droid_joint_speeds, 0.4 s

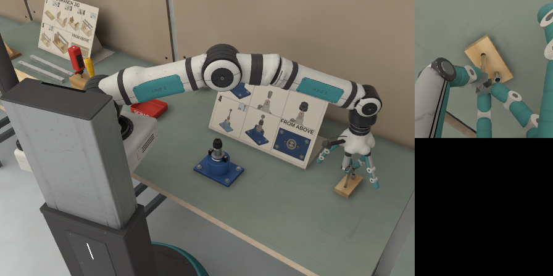R joints 70 68 44 0 68 -53, 314 -688 929, 0 0 -100, 96 -29 0, 19, tips 0 -18 145, 89 -29 145, 9 14 145, -11 15 145, -95 -31 143. Torso joints 731. Base. Camera -711 -674 1864, 70 32 -64, 38 -92 -5

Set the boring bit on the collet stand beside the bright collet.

[0.00, 0.02, 0.01, 0.00, -0.02, 0.00, 0.97, 0.000, 0.000, 0.000, 0.000, 0.000, 0.000, 0.000, 0.000, 0.000, 0.000, 0.000, 0.000, 0.000, 0.000, 0.000, 0.000, 0.000, 0.000, 0.000]
